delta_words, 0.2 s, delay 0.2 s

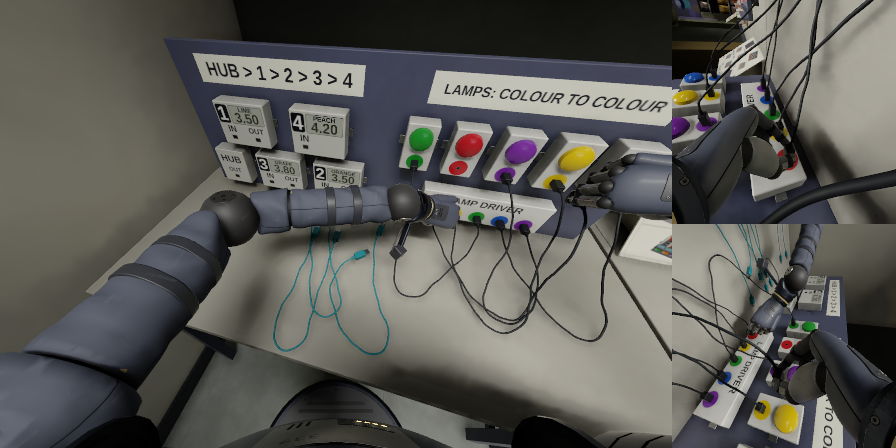R 410 251 278, 19 67 72, -96 0 26, 5, tips 16 32 124, 17 58 126, 7 45 63, -10 43 56, -22 42 51. L 264 437 419, 21 67 71, -96 0 29, 4, tips 15 -34 124, 16 -60 125, 7 -45 63, -11 -43 56, -22 -42 50. Base. Head 0 48. Camera 1320, 0 74 67, 100 0 0

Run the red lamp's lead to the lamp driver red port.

R right 0 close 5t502516495i502483493r500500500l501499500 L away 8 close 4t502483494i502515494m500500500r500500500l500500500 B500500500
